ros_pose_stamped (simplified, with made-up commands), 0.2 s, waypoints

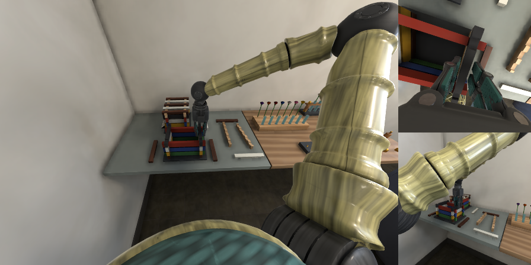R 628 -292 141, 0 0 -100, -40 -92 0, 28. Base. Head -26 41. Camera 126 -38 621, 68 -33 -66, -44 -90 0
pose: {position: {x: 0.6282, y: -0.2923, z: 0.1413}, orientation: {x: 0.979, y: -0.202, z: 0.000, w: 0.001}}
gripper: {position: 0.0276}
base: {forward: 0.0000, left: 0.0000, turn_left: 0.000}
head: {pan: -0.458, tilt: 0.717}

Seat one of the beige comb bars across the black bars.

pose: {position: {x: 0.6297, y: -0.3102, z: 0.1678}, orientation: {x: 0.979, y: -0.203, z: 0.001, w: 0.001}}
gripper: {position: 0.0377}
